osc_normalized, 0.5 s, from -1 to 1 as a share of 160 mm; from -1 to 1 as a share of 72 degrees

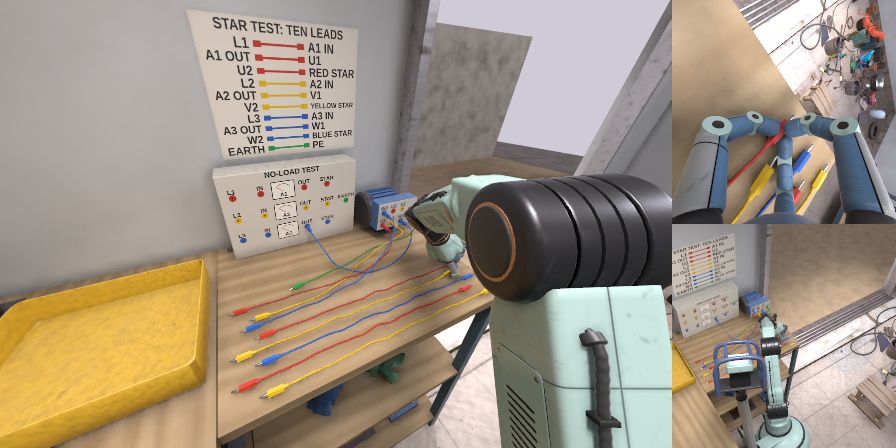R 435 -369 858, -4 -62 -79, -89 -34 30, 8, tips 0 -14 133, 8 4 132, -11 8 133. Base. Head -24 30. Camera 100 173 1307, 79 -35 -51, -41 -91 0

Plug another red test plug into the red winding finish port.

[-0.001, 0.008, 0.053, 0.000, 0.000, 0.000, 1.00, 0.000, 0.021, -0.010, -0.018, -0.004, -0.019, 0.039, -0.017, -0.022, 0.000, 0.000, 0.000, 0.000, 0.000]
